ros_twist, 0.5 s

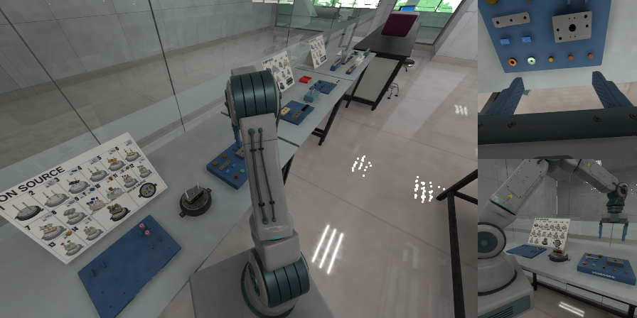R 585 -147 197, -11 -7 -99, 50 -86 1, 94. Base. Camera -1 120 697, 65 -26 -71, -37 -93 0

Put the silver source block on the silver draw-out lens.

twist: {linear: {x: 0.089, y: -0.023, z: -0.157}, angular: {x: 0.13, y: -0.20, z: 0.06}}
gripper: {position: 0.094}
cmd_vel: {linear: {x: 0.000, y: 0.000}, angular: {z: 0.000}}
